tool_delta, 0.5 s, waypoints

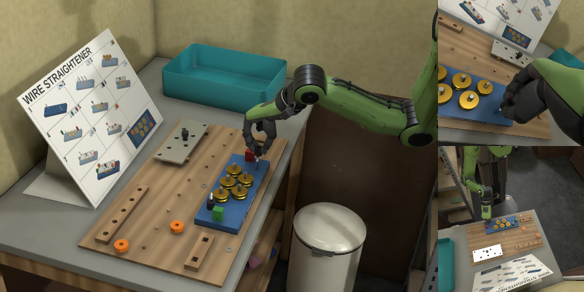R 109 712 1072, 0 100 0, -80 0 60, 12, tips 15 33 124, 24 59 125, 7 60 125, -10 43 55. Base. Camera 808, 1 55 83, 100 -2 0

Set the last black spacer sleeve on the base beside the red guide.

R500502503499499497488t501512496i499495498m500493497r500500500
